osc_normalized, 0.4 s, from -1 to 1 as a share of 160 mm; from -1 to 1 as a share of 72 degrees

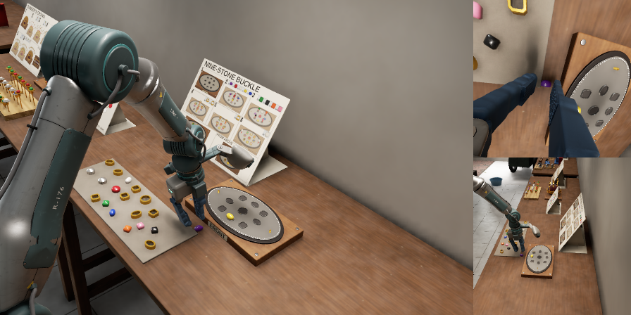R 590 91 49, 17 -6 -98, 94 -29 18, 28. Base. Camera -77 -452 785, 71 46 -54, 58 -81 7

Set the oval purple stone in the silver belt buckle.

[0.023, -0.004, -0.090, 0.006, -0.001, 0.014, 0.38, 0.000, 0.000, 0.000]
